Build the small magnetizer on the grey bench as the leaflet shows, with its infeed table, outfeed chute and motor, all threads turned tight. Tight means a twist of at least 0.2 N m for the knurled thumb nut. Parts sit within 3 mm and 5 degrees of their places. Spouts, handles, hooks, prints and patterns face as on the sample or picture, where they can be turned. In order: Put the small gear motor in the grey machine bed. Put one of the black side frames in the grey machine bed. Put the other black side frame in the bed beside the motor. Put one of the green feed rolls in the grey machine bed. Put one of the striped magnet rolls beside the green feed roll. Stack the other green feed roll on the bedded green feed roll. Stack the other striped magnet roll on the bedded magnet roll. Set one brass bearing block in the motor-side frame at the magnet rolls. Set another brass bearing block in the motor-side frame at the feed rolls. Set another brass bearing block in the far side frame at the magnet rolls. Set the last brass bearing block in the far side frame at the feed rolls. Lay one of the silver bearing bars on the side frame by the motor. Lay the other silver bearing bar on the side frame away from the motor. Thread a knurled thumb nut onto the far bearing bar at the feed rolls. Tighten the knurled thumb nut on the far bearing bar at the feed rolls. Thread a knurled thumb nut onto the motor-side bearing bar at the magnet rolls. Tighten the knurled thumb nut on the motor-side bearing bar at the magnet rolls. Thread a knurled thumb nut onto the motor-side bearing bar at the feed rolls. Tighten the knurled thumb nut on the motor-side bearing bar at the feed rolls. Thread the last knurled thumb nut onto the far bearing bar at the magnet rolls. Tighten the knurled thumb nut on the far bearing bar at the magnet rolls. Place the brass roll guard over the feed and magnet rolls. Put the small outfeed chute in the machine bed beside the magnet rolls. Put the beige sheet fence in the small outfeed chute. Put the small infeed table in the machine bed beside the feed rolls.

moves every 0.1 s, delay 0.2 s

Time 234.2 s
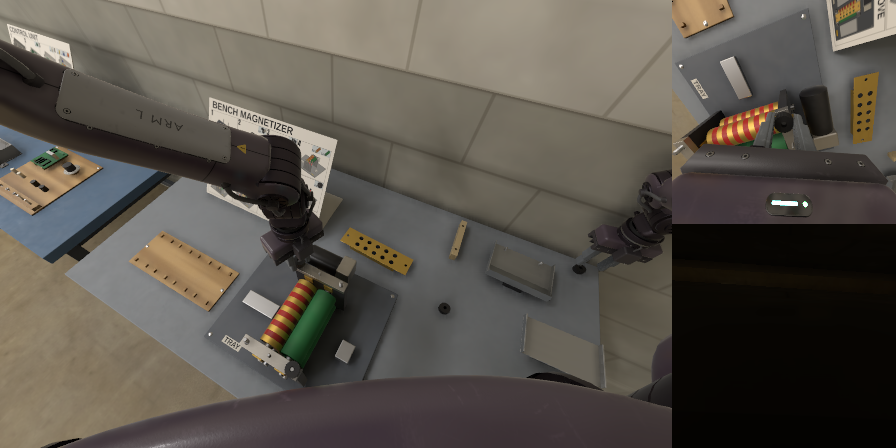C554 R667664334500600500594500466039e618563283 L481638322500600500585500553025e430518295

hold
hold
L499501499500499500511
hold
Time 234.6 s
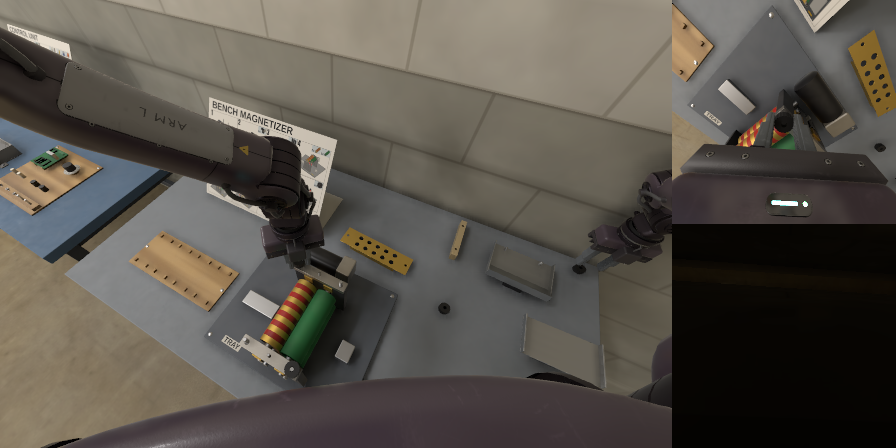C554 R667664334500600500594500466039e618563283 L481638322500600500596500527025e432516294

hold
hold
hold
hold
L499499498501496500500
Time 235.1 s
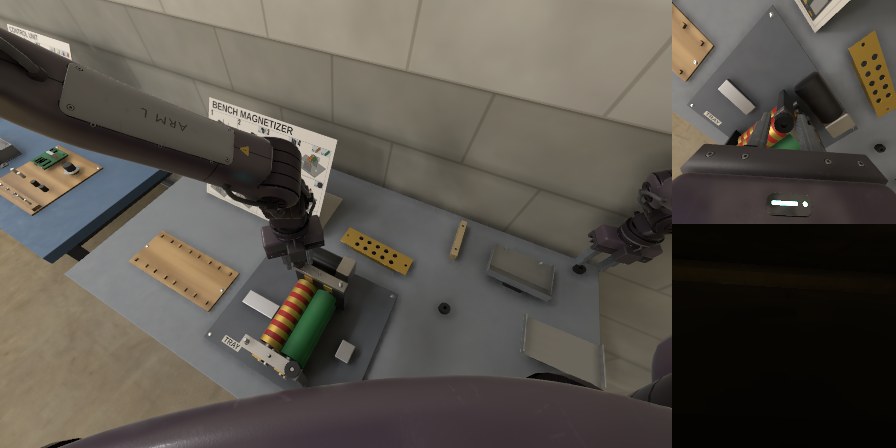C554 R667664334500600500594500466039e618563283 L481638322500600500596500527036e432517294

L499499498501477500500
L499499498500457500500
L499499499500447500500
L499499499500445500500
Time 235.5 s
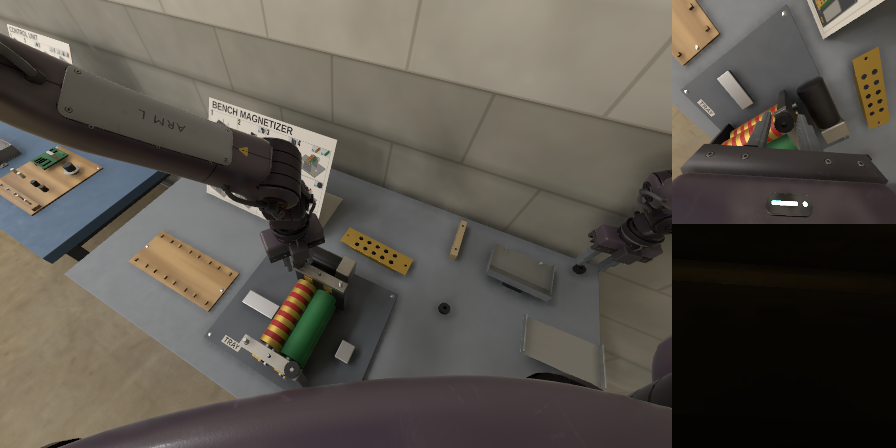C554 R667664334500600500594500466039e618563283 L481638322500600500587500550036e431518295

L499500499500446500500
L499500499500446500500
L500499498501445500500
L499499499501445500500
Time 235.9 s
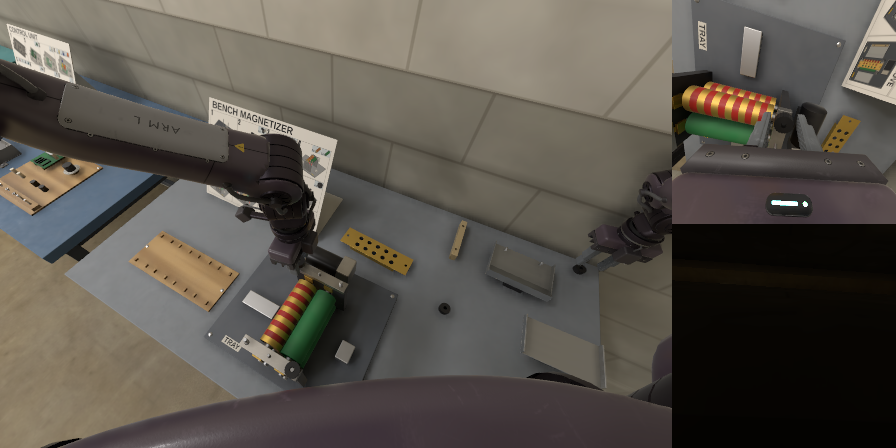C554 R667664334500600500594500466039e618563283 L481638322500600500522500597036e425524296

L499500499500446500500e495513503
L499500499500446500500
L500500498500445500500
L499499499501446500500
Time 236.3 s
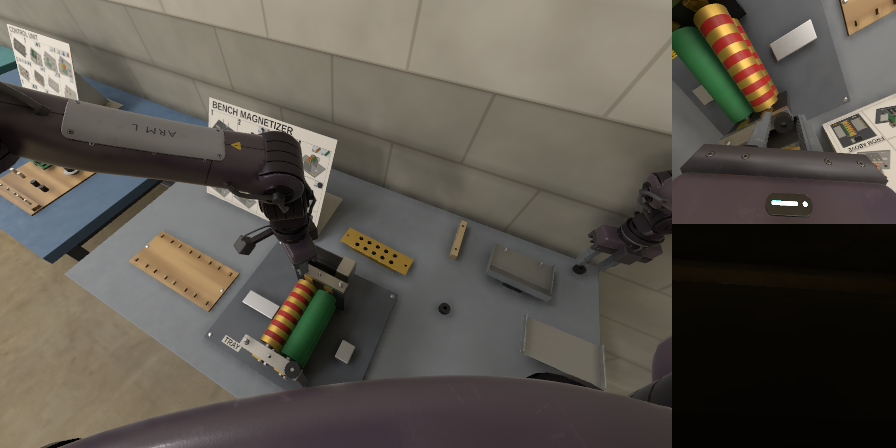C554 R668664333500600500594500466039e618563283 L481638322500600500443500582036e421531297

L499499499501446500500
L499500498500445500500e499512502
L499500498500445500500
L499499499501445500500e501505501
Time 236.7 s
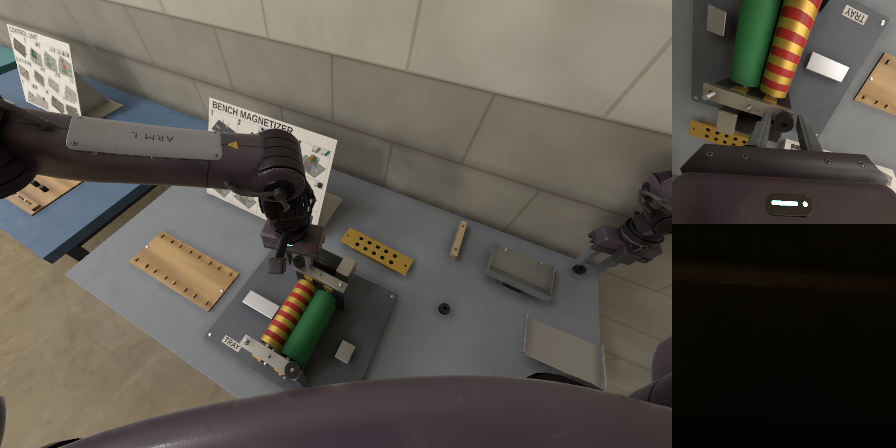C554 R667664333500600500594500466039e618563283 L481638322500600500401500513036e418538298

L499500499500446500500e502501501
L500499499500446500500e501501501
L500499498500445500500e502500501
L499500499500446500500
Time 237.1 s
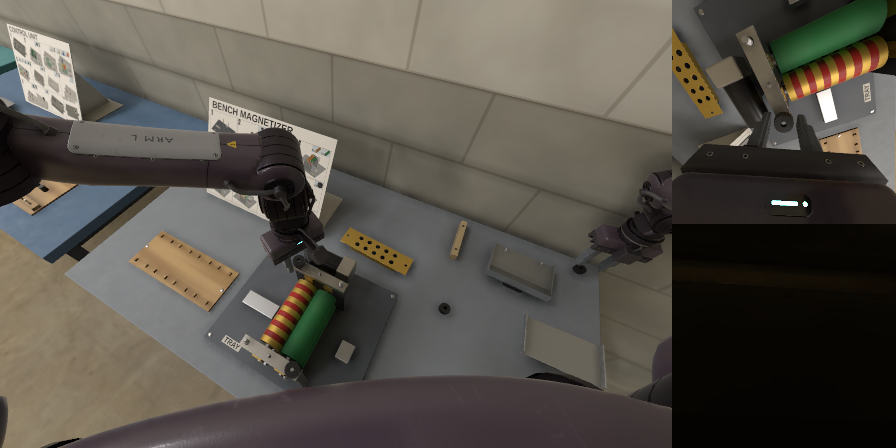C554 R668664333500600500594500466039e618563283 L481638322500600500424500435036e417540298

L499500499500446500500e503499501
L499499499500445500500e503498501
L499498499501445500500e504497501
L499500498501450500500e502500501
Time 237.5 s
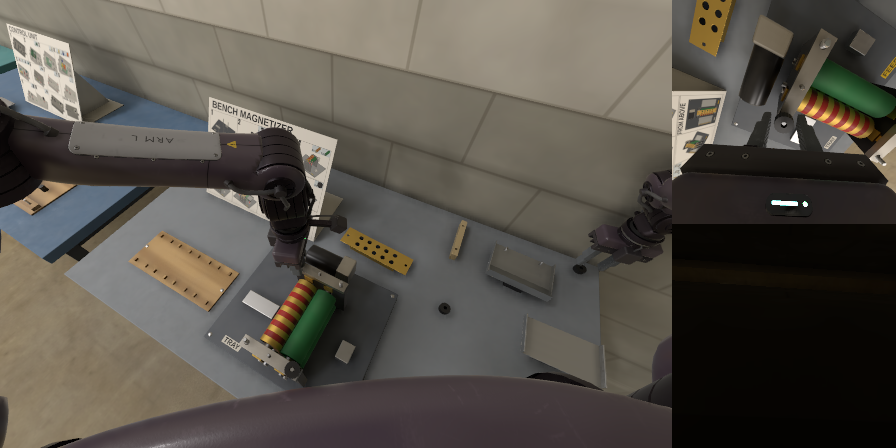C554 R668664333500600500594500466039e618562283 L481638322500600500496500400036e417540298

L499500498500469500500
hold
L499499499500498500500
L499499499500500500464
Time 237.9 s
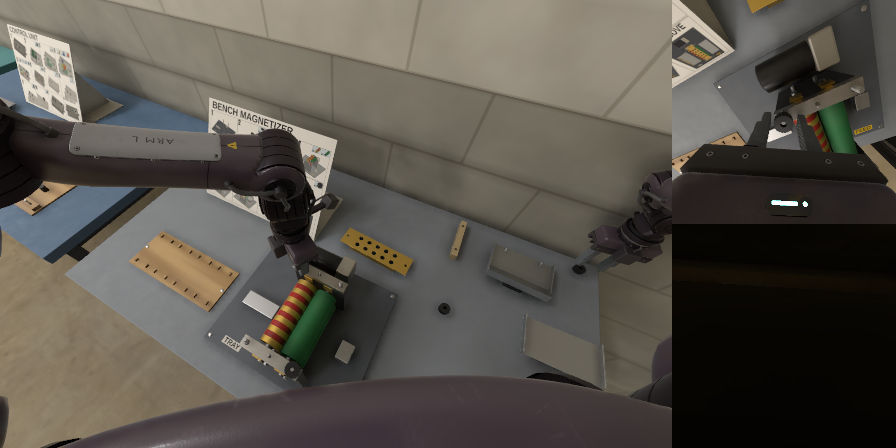C554 R667664333500600500594500466039e618563283 L481638322500600500553500415036e417541298

hold
hold
hold
hold
hold
